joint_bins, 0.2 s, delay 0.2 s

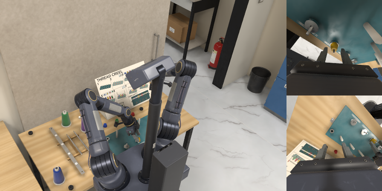R joints 34 16 9 104 -25 54 -53, 390 -410 186, 0 1 -100, -67 74 1, 50. L joints -24 68 27 99 -27 33 -69, 273 -181 60, -31 -31 -90, 71 -71 0, 44. Torso joints 575. Base. Camera -657 625 1436, 57 -51 -64, -62 -78 7

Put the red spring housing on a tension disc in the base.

124 140 134 121 128 125 114 128 132 96 122 150 135 125 148 102 128 128 128 128
